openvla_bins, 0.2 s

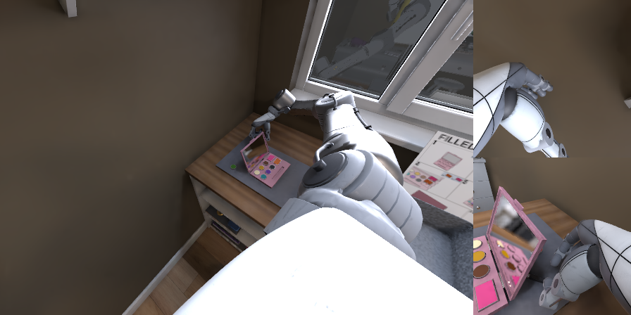R 117 -80 872, 0 94 35, -100 0 0, 10, tips 17 32 122, 18 70 123, 6 47 80, -11 43 71. L -582 166 56, -34 -53 78, 91 -41 12, 104, tips 9 10 133, 25 -112 135, 6 -113 135, -11 -113 131. Base. Head -44 48. Camera 1452, 0 -66 -75

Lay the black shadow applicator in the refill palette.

128 133 131 127 128 130 25 128 128 128 128 128 128 128 128 128 128 128 128 128 128 128 128 128 128 255 128 128 128 128 128 128 128 128 128 128 128 128 128 128 128 128 128
